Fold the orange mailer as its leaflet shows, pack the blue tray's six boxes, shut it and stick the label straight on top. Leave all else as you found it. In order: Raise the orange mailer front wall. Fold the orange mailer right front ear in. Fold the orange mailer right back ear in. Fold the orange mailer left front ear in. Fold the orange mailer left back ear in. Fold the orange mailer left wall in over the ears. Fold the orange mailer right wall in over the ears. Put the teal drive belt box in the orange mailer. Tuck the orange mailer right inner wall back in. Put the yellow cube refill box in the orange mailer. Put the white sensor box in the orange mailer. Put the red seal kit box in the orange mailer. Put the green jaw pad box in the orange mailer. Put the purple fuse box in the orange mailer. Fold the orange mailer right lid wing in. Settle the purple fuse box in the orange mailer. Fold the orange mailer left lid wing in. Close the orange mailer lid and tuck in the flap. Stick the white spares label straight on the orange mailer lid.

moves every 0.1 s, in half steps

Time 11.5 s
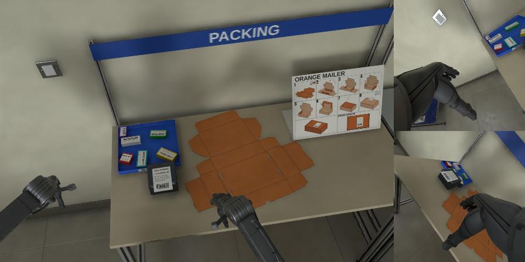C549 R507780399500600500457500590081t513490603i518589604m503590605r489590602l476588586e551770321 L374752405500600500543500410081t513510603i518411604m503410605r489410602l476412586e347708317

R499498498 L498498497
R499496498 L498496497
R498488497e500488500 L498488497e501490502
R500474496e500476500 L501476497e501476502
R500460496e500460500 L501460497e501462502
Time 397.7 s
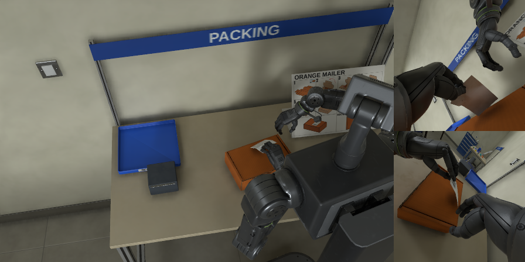C549 R582793500500600500401500490031t513518604i518561605m504561605r490562602l477563592e671742473 L560792478461542582518591462000t514464603i518457606m504457605r490462601l477461592e531788376

L503530482
L504528479
L505528481
L505528481
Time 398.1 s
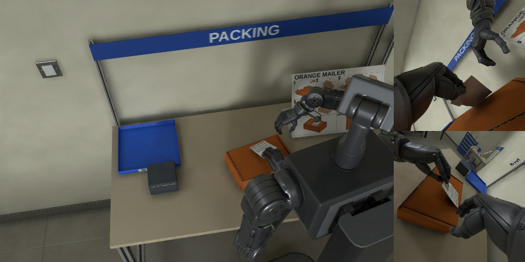C549 R582793500500600500401500490031t513518604i518561605m504561605r490562602l477563592e671742473 L561797475461542582518591462000t514464603i518457606m504457605r490462601l477461592e532788375

L505528481
L505526481
L505524481t503476488
L504516486e510500489
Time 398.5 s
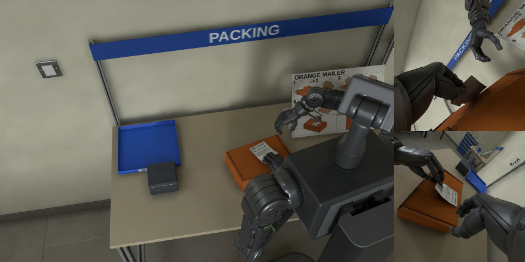C549 R582793500500600500401500490031t513518604i518561605m504561605r490562602l477563592e671742473 L562802472461542582518591462000t514464603i518457606m504457605r490462601l477461592e532788373

L502508492
hold
hold
hold
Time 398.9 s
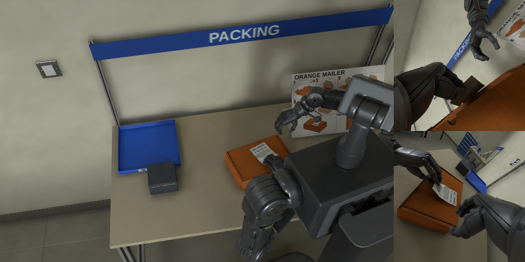C549 R582793500500600500401500490031t513518604i518561605m504561605r490562602l477563592e671742473 L563803472461542582518591462000t514464604i518457606m504457605r490462601l477461592e533788372

hold
hold
L498500497
L495500496
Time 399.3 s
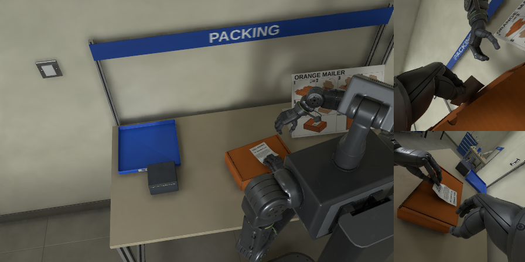C549 R582793500500600500401500490031t513518604i518561605m504561605r490562602l477563592e671742473 L563803472461542582518591462000t514464604i518457606m504457605r490462601l477461592e533788372

hold
hold
hold
hold
L499500498500504500500
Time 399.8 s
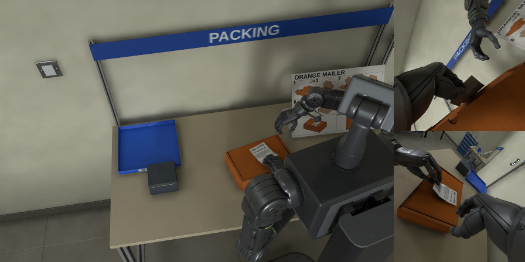C549 R582793500500600500401500490031t513518604i518561605m504561605r490562602l477563592e671742473 L562803472461542582518591462000t514464604i518457606m504458605r490462601l477461592e533788372

L498500497500508500500
L498498497500512500500
L495498496500512500500
hold
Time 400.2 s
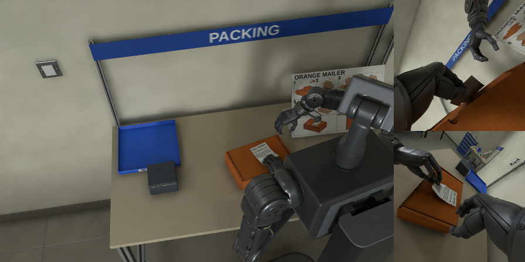C549 R582793500500600500401500490031t513518604i518561605m504561605r490562602l477563592e671742473 L562803471466543584516590460000t514464604i518457606m504458605r490462601l477461592e530788371

hold
hold
L499498498502504499500
L499498498502506499500
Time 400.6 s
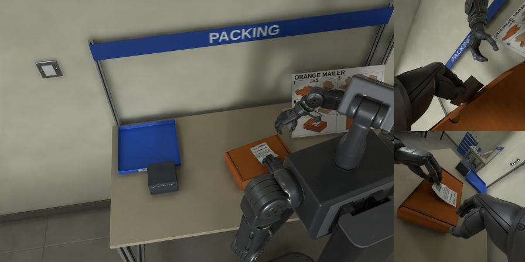C549 R582793500500600500401500490031t513518604i518561605m504561605r490562602l477563592e671742473 L562803471468543585515590460000t514464604i518457606m504458605r490462601l477461592e529788371

L498498497500508500500
L495500496500508500500
hold
L499500498500504500500
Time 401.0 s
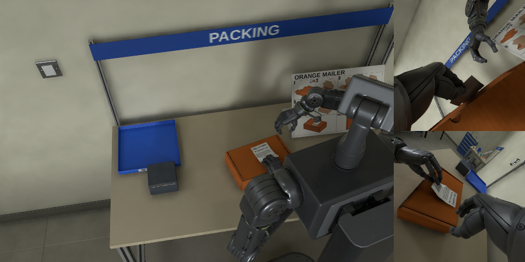C549 R582793500500600500401500490031t513518604i518561605m504561605r490562602l477563592e671742473 L562803471472543586513590460000t514464604i518457606m504458605r490462601l477461592e526787371

hold
hold
Lt502477488m500511493
R493500495500498500500 L498498497
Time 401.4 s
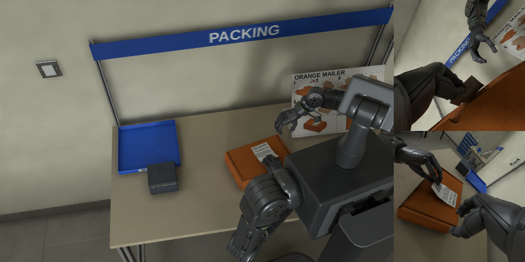C549 R582793500500600500401500490031t513518604i518561605m504561605r490562602l477563592e671742473 L562803471472543586513590459000t513464604i518457606m504458605r490462601l477461592e526787371

R461508485500494500500
R427516473500490500500 Lm501510494
R401522465500488500500e419524524
R393526460502488499500
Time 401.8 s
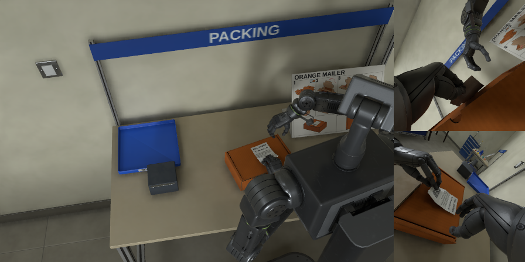C549 R572795496500600499401500485031t513518604i518561605m504561605r490562602l477563592e662745475 L562803471472543586513590459000t513464604i517457606m503458605r490462601l477461592e526787370

R403540464502488499500
R419556469501488502500
R448552479501492502500
R477538488
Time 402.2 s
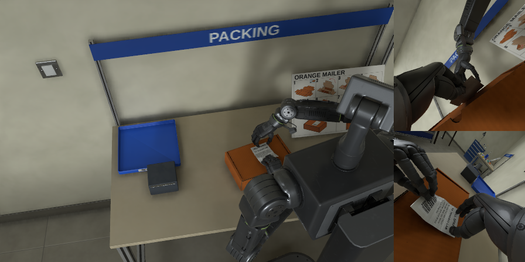C549 R556804491500600500403500478031t513518604i518561605m504561605r490562602l477563592e648750477 L562803471472543586513590459000t513464604i517457606m504458605r490462601l477461592e526787370

R495526496
R501520497
hold
R501508497
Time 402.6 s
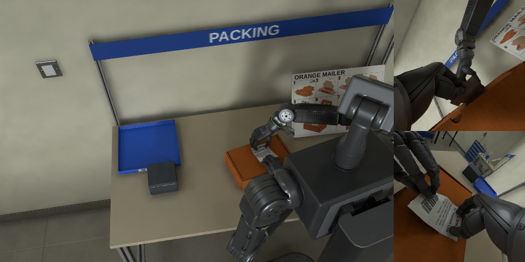C549 R556807491500600500403500477031t513517604i518561605m504561605r490562602l477563592e647752476 L562803471472543586513590459000t513464604i517457606m504457605r490462601l477461592e526787371

hold
hold
hold
Lt501488495i499509496m500506497
Lt501500500i500501500m500501500
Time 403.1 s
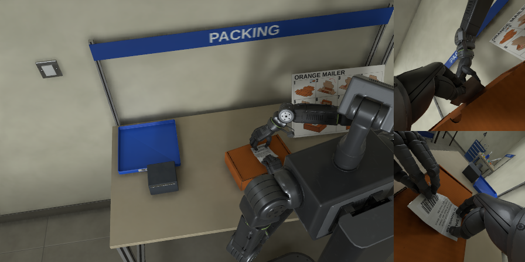C549 R556807491500600500403500477031t513517604i518561605m504561605r490562602l477563592e647752476 L562803471472543586513590459000t513465604i517457606m503457605r490462601l477461592e526787371

Rm499501501 Lt500501500i500499500m500499500r500499500l500499500
Lt500501500i500499500m500498500r500498500l500498500
Rt500501501 Lt500502500i500498500m500498500r500497500l500497500
R502506499m500502501 Lt500502500i500494501m500497500r500496500l500496500
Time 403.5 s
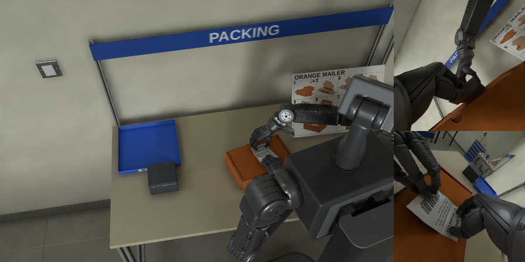C549 R556807491500600500403500477031t512517605i518561605m503560605r490562602l477563592e647752476 L562803471472543586513590459000t513468604i517457606m503455605r490460601l477458592e526787371

Lt500508500i500490499m500492500r500488501l499490500
Lt499510500i500486500l499487501
Lt499510500i501490500r499491501l500491500
Lt499507500i501497500m500498500l501495500
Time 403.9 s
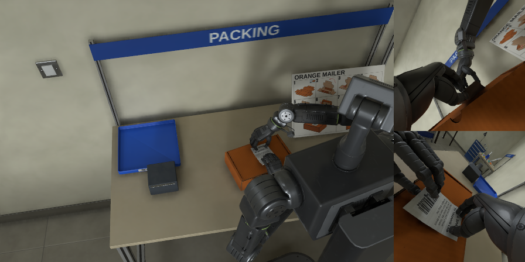C549 R556807491500600500403500477030t513518605i518561605m503561605r490562602l477563592e647752476 L562803471472543586513590459019t513478604i518444606m503448605r490448602l477446592e526787371

L500500493i500502499
L506498483t498502500
Rt500500499 L509496472t498500500
L513494462t498498499
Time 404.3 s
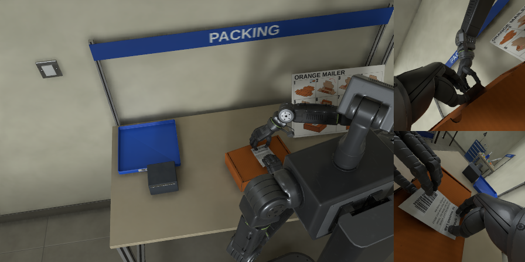C549 R556807491500600500403500477030t515518605i518561605m503561605r490562602l477563592e647752476 L563803469472543586513591459021t512480605i517447605m503447605r489447602l477445592e526787369

Rt497500499 L515496461
Rt496500500 L516496460t499497499
L513496467t499497499
Lt500497500
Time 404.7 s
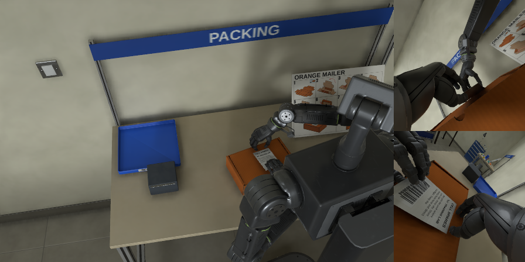C549 R556807491499600500403500477030t512518604i518561605m503561605r490562602l477563592e647752476 L565802463472543586513590459018t511477604i517447605m503447605r489447602l477445592e526787365

Lt500497500
hold
Rt500499500 L500500500t501499500
Lt501500501
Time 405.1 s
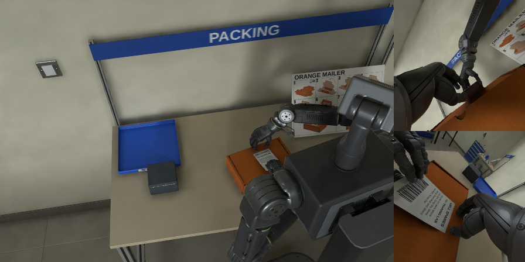C549 R556807491499600500403499477030t512518604i518561605m503561605r490562602l477563592e647752476 L565802463472543586513590459015t512475604i517447605m503447605r489447602l477445592e526787365

Rm500502501 Lt501500501
hold
Rt500499501
hold
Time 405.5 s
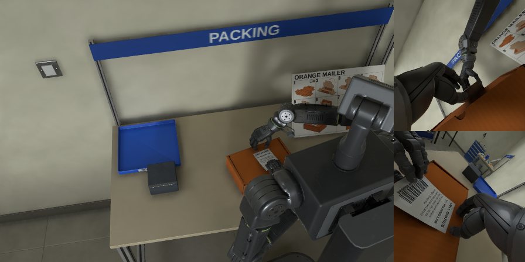C549 R556807491499600500403499477030t512518604i518561605m504561605r490562602l477563592e647752476 L565802463472543586513590459016t513475605i517447605m503447605r489447602l477445592e526787365

L502500499
Lt500501500
Rt500498500
hold
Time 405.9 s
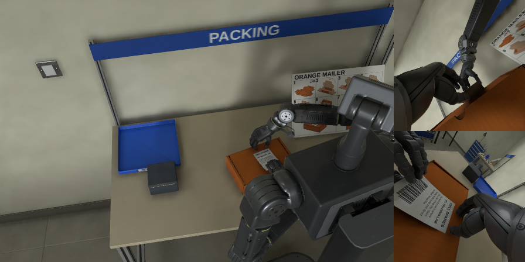C549 R556807491500600500403500477030t512518605i518561605m504561605r490562602l477563592e647752476 L565802463472543586513590459016t512476605i517447605m503447605r489447602l477445592e527787365

Rm499502501
Rt500498500
R504502500 Lt500496500i500502500m500502500r500502500l500502500
R517482502500502500500t500498500 Lt500495499i500501500m500501500r500505500l500505500
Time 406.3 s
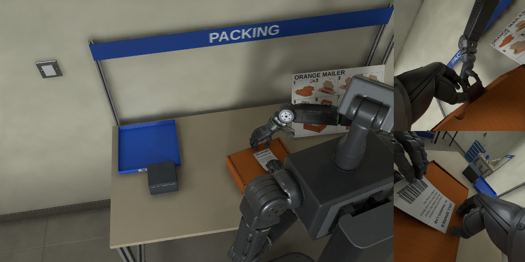C549 R556807491500600500403500477031t512517604i518561605m503562605r490562602l477563592e647752476 L565802463472543586513590459014t513474605i517448605m503448605r489448602l477446592e527787365

R534460506500504500500 Lt501491497i500502499m500501499
R553450508500506500500t501500500m500499500 L501502497t501489496i500504499m500502499
R570456508499506498500t500501500 Lt501493497i500503499
R577464508499506498500t500501500 L501502495t501494498i500503499
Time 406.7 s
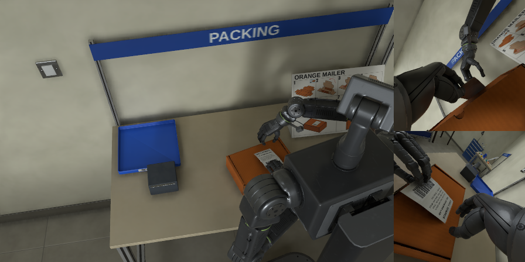C549 R565800493500600500402500481032t513517604i518561605m503562606r490562602l477563592e656749476 L565803463472543586513590459001t514464601i517451604m503450604r489452602l477450592e527787365

R575470509499506498500 L501502497t500496499i500502499m500501500
R552480506 Lt500496499i500503499m500502499r500501500l500501500
Lt500496499
Li500504499r500502500l500502500
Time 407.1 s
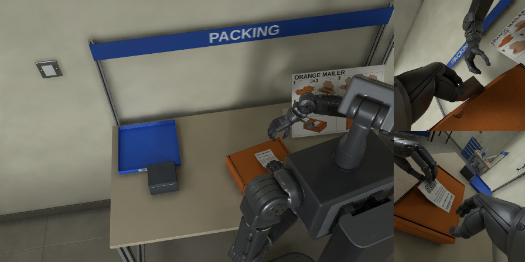C549 R574796494500600500401500483031t513517604i518561605m503562606r490562602l477563592e665745474 L566803463472543586513590459000t514462601i517452604m503451604r489453602l477451592e527787365

R499500498500500500500
Lt500496499m500502500
hold
L499500503i500504499r500501500
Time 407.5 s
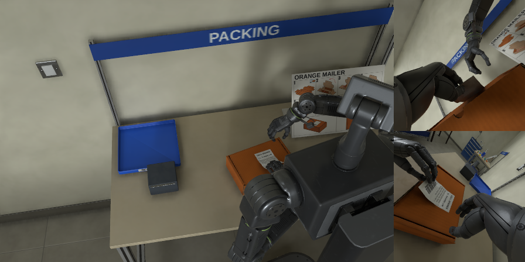C549 R574797494500600500401500483031t513517604i518561605m503562606r490562602l477563592e665745474 L565803463472543586513590459000t514461601i518452604m503451604r489454602l477452592e527787365

L496500509t501495498m501503499l500501500
L494500513i500505498r500501500
L494498513
L496498509
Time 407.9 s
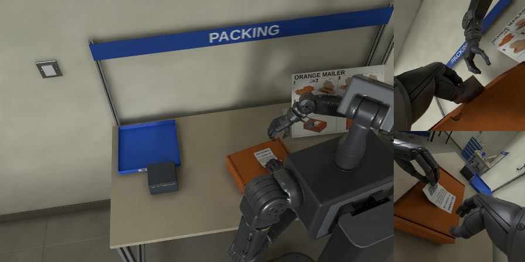C549 R574797494500600500401500483031t513517604i518561605m503562606r490562602l477563592e665745474 L565803465472543586513590459000t514461601i518452604m504452604r489455602l477453592e527787366

Li499505499m500502500
hold
hold
Lt500494498i500506498r500501500l499501500
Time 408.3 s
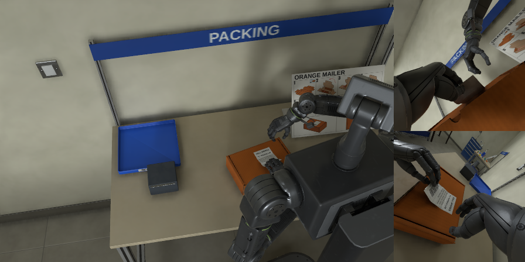C549 R574797494500600500401500483031t513517604i518561605m503562606r490562602l477563592e665745474 L565803466472543586513590459000t514461601i517453604m504452605r489455602l477453592e527787366

Lm500502499
hold
R498498497 Lt501493497m500503499r500501500l500501500
R496498498
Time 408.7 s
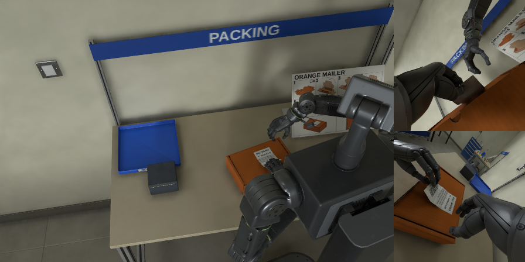C549 R574797494500600500401500483031t513517604i518561605m503562606r490562602l477563592e665745474 L565803466472543586513590459000t514461602i518453605m504453605r489456602l477454592e527787366

hold
Li499507498
hold
hold
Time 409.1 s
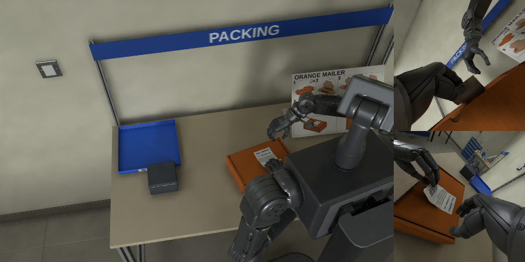C549 R574797494500600500401500483031t513517604i518561605m503562606r490562602l477563592e665745474 L565803466472543586513590459000t514461602i517453605m504453605r489456602l477455592e527787366

L497500502t501492497r500501500l500501500
L493500504e493500511
L491500508
L491500508
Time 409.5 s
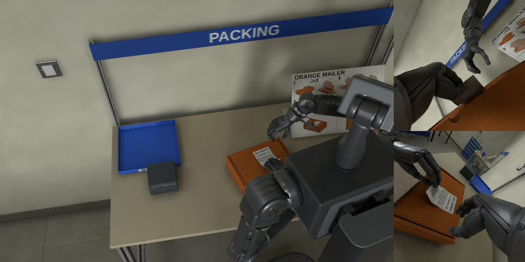C549 R574797494500600500401500483031t513517604i518561605m503562606r490562602l477563592e665745474 L564803467472543586513590459000t514461602i517453605m504453605r489457602l477456592e526787368

hold
hold
hold
hold
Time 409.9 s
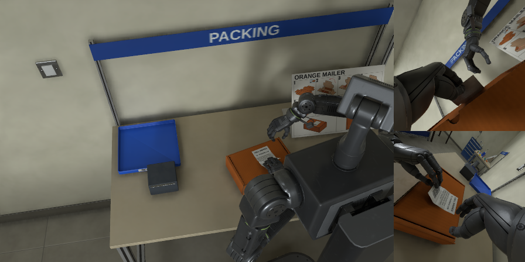C549 R574797494500600500401500483031t513517604i518561605m503562606r490562602l477563592e665745474 L563803467472543586513590459000t514461602i517453605m504453605r489457602l477456592e526787368

hold
R460504479500496500500 L499500498
R423510464500492500500e437516516
R404532454500488500500e416526514
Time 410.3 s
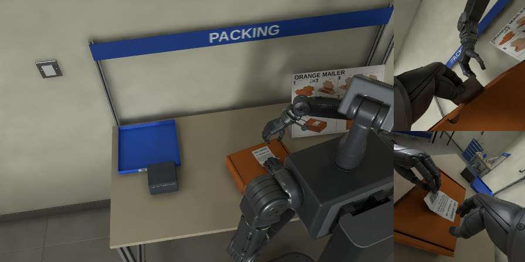C549 R566798490500600500402500480031t513517604i518561605m503562606r490562602l477563592e660747475 L563803467472543586513590459000t514461602i517453605m504453605r489457602l477456592e526787368

R411550459500490500500
R442550472500492500500
R472536484
R494524494
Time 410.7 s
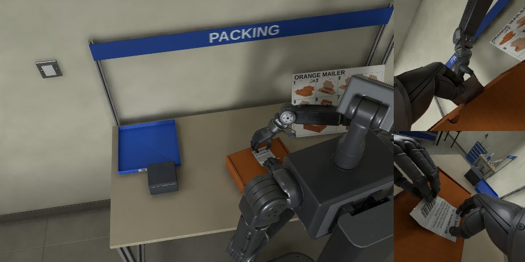C549 R556806486501600499403500476031t513517604i518561605m503562606r490562602l477563592e649751476 L563803467472543586513590459000t514461602i517453605m504453605r489457602l477456592e526787368

R501518497
R501512497
hold
R502506499m501500500
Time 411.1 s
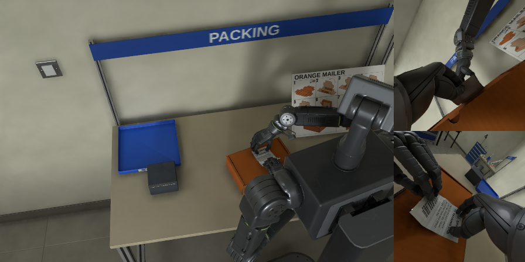C549 R556807486500600500403500476031t512517604i518561605m503561605r490562602l477563592e648752475 L563803467472543586513590459000t514461602i517453605m504453605r489457602l477456592e526787368

hold
hold
Lt500496499i500504499m500501500
Rm500501501 Lt501500500i500501500m500501500
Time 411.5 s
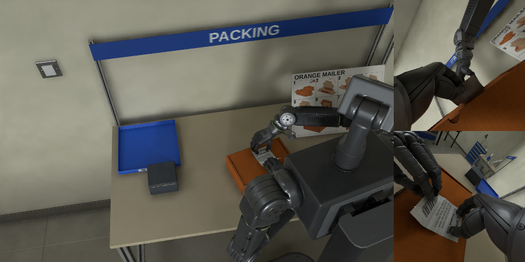C549 R556807486500600500403500476031t513517604i518561605m504561605r490562602l477563592e648752475 L563803467472543586513590459000t514461602i517452605m504453605r489457602l477456592e526787368

Rt500501500 Lt500501500i500499500m500499500r500499500l500499500
Lt500502500i500498500m500498500r500498500l500498500
Lt500502500i500498500m500497500r500497500l500497500
Lt500503500i500497500m500497500r500496500l500496500
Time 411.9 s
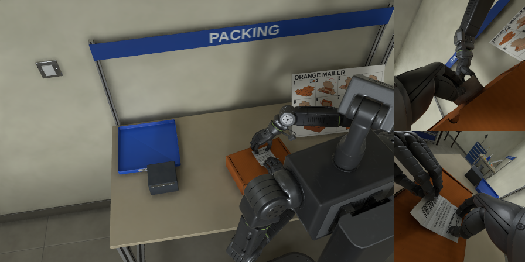C549 R556807486500600500403500476031t513517604i518561605m504561605r490562602l477563592e648752475 L563803467472543586513590459001t514463602i517450605m504450605r489455602l477453592e526787368

Lt500504500m500497500r500496500l500496500
Lt500504500
Lt500503500r500499500
Lt500502500
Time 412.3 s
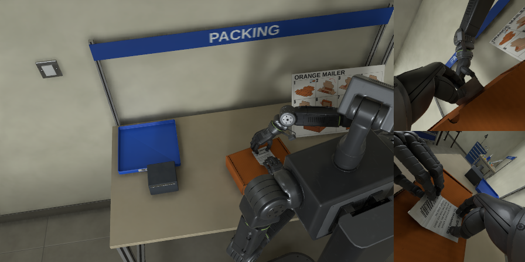C549 R556807486500600500403500476031t513517604i518561605m504561605r490562602l477563592e648752475 L563803467472543586513590459007t514468602i517448605m504448605r489452602l477450592e526787368

Rt499501500
Rm500502501
Rm499502502
hold
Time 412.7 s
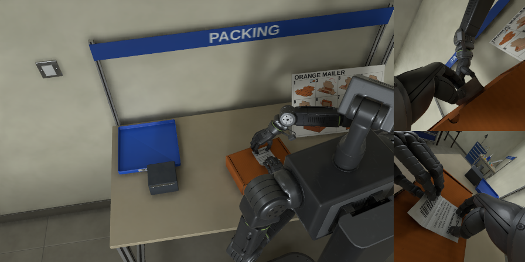C549 R556807486500600500403500476031t512517604i518561605m503561605r490562602l477563592e648752475 L563803467472543586513590459008t514468602i517448605m504448605r489452602l477450592e526787368

Lt500499501
Lt500499501
Lt499506501i500496500m500497500r500492500l500494500
L499496498t498510501m500496500l500492500
